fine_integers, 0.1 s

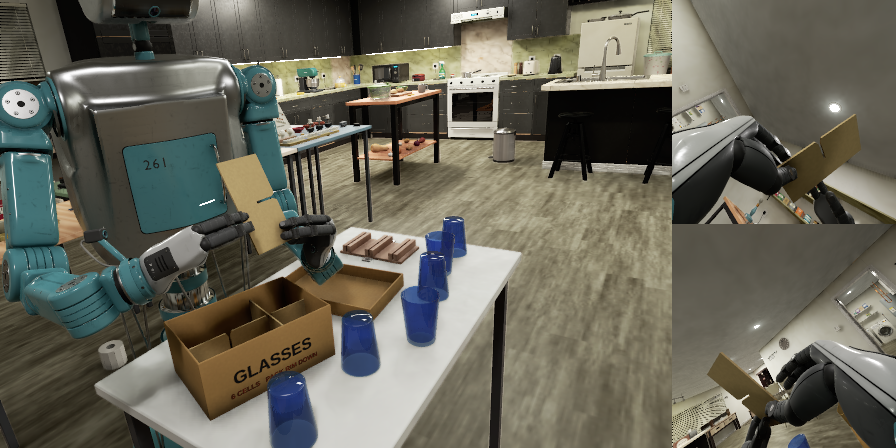R 513 -46 282, -26 97 0, 87 24 44, 30, tips 15 25 125, 21 69 125, 4 69 125. L 505 42 250, 18 -91 38, -75 -38 -54, 0, tips 15 -39 123, 20 -51 124, 2 -49 124. Base. Camera 1121 -294 498, -77 55 -33, 60 79 -8
51333,-4640,28212,-7246,-15921,-13456,2952,1467,2469,12470,2114,6920,12542,411,6922,12511,50541,4230,24989,8015,-12337,20486,0,1496,-3896,12276,2017,-5138,12436,209,-4875,12441,0,0,0

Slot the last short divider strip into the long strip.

50819,-2573,28291,-7259,-15899,-13451,2952,1482,2527,12389,2111,6926,12540,415,6922,12589,50518,4200,25020,8017,-12340,20482,0,1641,-6535,11049,1942,-3199,11431,550,-3725,11759,3,16,4
